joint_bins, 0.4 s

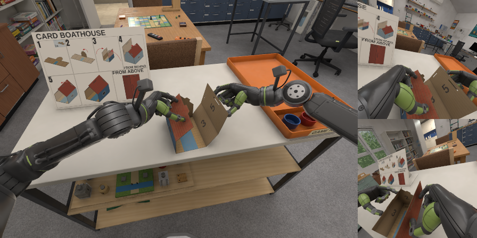R joints 59 61 -61 100 116 -39 24, 505 -145 117, -19 83 -53, 97 23 1, 37, tips 15 11 113, 15 83 114, 7 44 74, -10 40 66, -22 39 60. L joints 55 36 -60 123 28 -62 111, 487 -16 122, 17 -80 -57, -98 -21 -1, 51, tips 15 -1 124, 15 -92 125, 6 -44 74, -10 -40 66, -21 -39 59. Torso joints 311. Base. Head -2 46. Camera 102 -4 480, 69 -3 -73, -4 -100 0

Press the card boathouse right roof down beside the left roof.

149 115 103 151 82 148 187 98 128 128 128 128 128 128 128 128 128 128 128 128 128 128 128 128 128 128 128 128 128 128 135 128 128 128 128 128 128 128 128 128 128 128 128 128 128 128 128 128 128 128 128 128
